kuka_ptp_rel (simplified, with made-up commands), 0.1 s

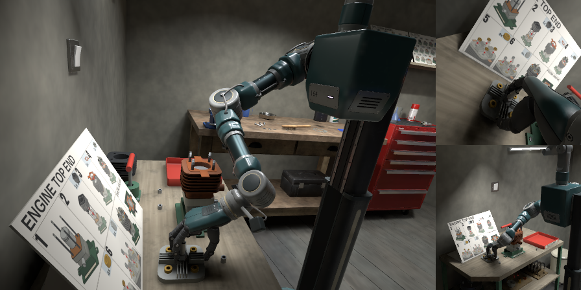R joints 60 -6 -114 78 -164 84 -66, 474 173 833, 17 -4 -98, 98 -10 17, 55, tips 14 9 124, 25 79 125, 7 80 125, -11 43 55, -22 42 51. Torso joints 818. Base. Camera 574 645 1265, -26 -92 -30, -97 23 12

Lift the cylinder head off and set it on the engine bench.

PTP_REL {A1 0.06, A2 0.09, A3 -0.07, A4 0.19, A5 -0.10, A6 0.00, A7 0.19}
GRIP(40.5)
